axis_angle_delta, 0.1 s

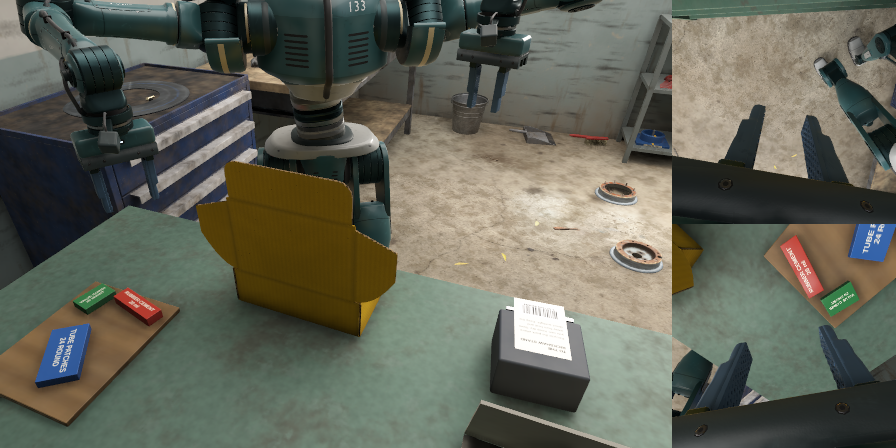R 422 -363 211, -1 -1 -100, 47 -88 0, 64. L 326 269 313, 0 0 -100, -70 -71 0, 35. Base. Camera 1126 -103 592, -83 10 -55, 12 99 0

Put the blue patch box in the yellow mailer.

right position: 3.5 -3.4 -3.7; rotation: -0.02 -0.09 -1.00 6.1; gripper: 6.7
left position: 0.0 0.0 -0.1
